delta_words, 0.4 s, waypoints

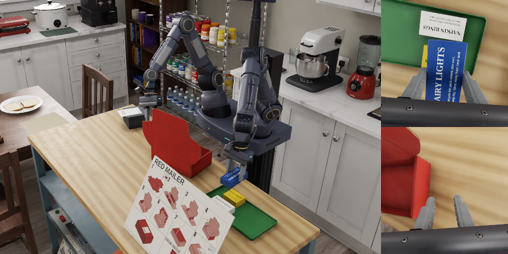R -178 942 1762, 2 85 -52, -83 31 47, 30. L 194 953 1334, -10 99 -11, -72 1 70, 54. Base. Camera 1075, 1 48 88, 100 -2 0

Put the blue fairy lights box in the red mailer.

R right 0 L left 67 up 8 away 151 ccw 5 close 10 B500500500
